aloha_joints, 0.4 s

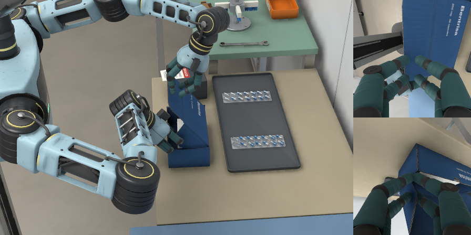R joints 78 41 -95 130 40 -77 -11, 441 -54 897, 55 17 -82, -29 96 1, 0, tips 19 -4 131, 19 9 130, -19 8 131, -19 -8 130. L joints 106 -2 -105 47 -52 110 39, 471 11 1038, -42 8 -91, 89 -17 -42, 8, tips 19 12 131, 19 -12 131, -19 -12 131, -19 12 131. Torso joints 668. Base. Camera 227 -1233 1961, 15 76 -63, 98 -21 -3
[1.858, -0.035, -1.828, 0.823, -0.913, 1.923, 0.686, 0.07, 0.019, 0.012, 0.131, 0.019, -0.012, 0.131, -0.019, -0.012, 0.131, -0.019, 0.012, 0.131, 1.368, 0.709, -1.664, 2.271, 0.703, -1.347, -0.189, 0.00, 0.019, -0.004, 0.131, 0.019, 0.009, 0.130, -0.019, 0.008, 0.131, -0.019, -0.008, 0.130, 0.668, 0.000, 0.000, 0.000]

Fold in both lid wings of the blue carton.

[1.857, -0.033, -1.829, 0.824, -0.915, 1.922, 0.683, 0.07, 0.019, 0.012, 0.131, 0.019, -0.011, 0.130, -0.019, -0.011, 0.130, -0.019, 0.012, 0.131, 1.367, 0.705, -1.665, 2.266, 0.703, -1.345, -0.191, 0.00, 0.019, -0.002, 0.130, 0.019, 0.006, 0.129, -0.019, 0.004, 0.129, -0.019, -0.004, 0.129, 0.668, 0.000, 0.000, 0.000]
